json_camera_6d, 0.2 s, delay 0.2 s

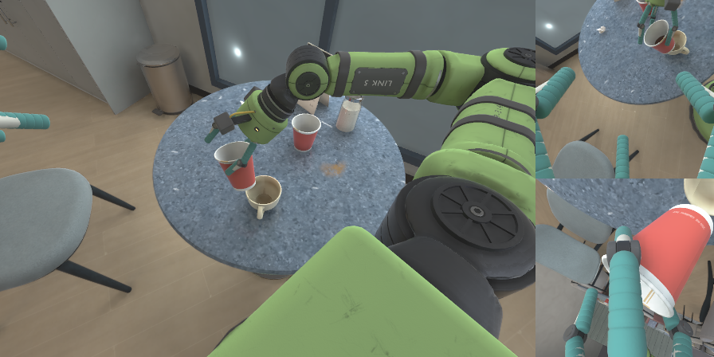R -87 -54 518, -64 48 60, 74 59 33, 78. L -261 -80 258, 43 -15 89, 83 44 -33, 102. Camera 1305, 0 -60 -80
{"right": {"position": [-0.087, -0.054, 0.518], "rotation": [0.194, -0.652, 0.733, 0.740, 0.588, 0.327], "gripper": 0.078}, "left": {"position": [-0.261, -0.080, 0.258], "rotation": [0.347, -0.884, -0.313, 0.833, 0.444, -0.332], "gripper": 0.102}}

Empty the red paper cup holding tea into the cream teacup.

{"right": {"position": [-0.005, -0.021, 0.482], "rotation": [0.051, -0.559, 0.827, 0.825, 0.490, 0.281], "gripper": 0.077}, "left": {"position": [-0.261, -0.080, 0.258], "rotation": [0.347, -0.884, -0.312, 0.833, 0.444, -0.330], "gripper": 0.102}}
